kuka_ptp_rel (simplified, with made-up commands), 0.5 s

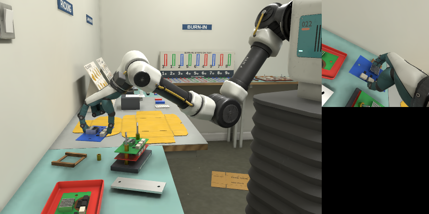R joints 31 2 91 -18 -85 27, 581 -305 941, 6 -4 -100, 85 -53 7, 55, tips 15 11 125, 24 81 125, 7 81 125, -10 41 57, -22 41 52. Torso joints 364. Base. Camera 757 500 1190, -42 -88 -22, -90 43 0

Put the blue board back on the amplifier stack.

PTP_REL {A1 -12.83, A2 2.37, A3 20.83, A4 -1.15, A5 -10.40, A6 3.26}
GRIP(40.5)
SET_little({little_x -0.6, little_y 1.7, little_z -1.7})
